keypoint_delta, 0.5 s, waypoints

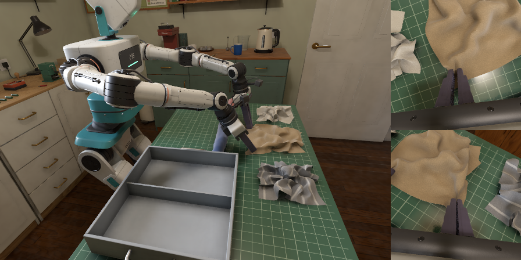R 197 490 690, 55 83 10, 18 0 -98, 2. L 227 492 874, 25 96 -12, -42 0 -91, 8. Base. Camera 508, -3 50 87, 100 5 0

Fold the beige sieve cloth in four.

R501486502495503504496503495 L495488503511498503504498489 B500500500
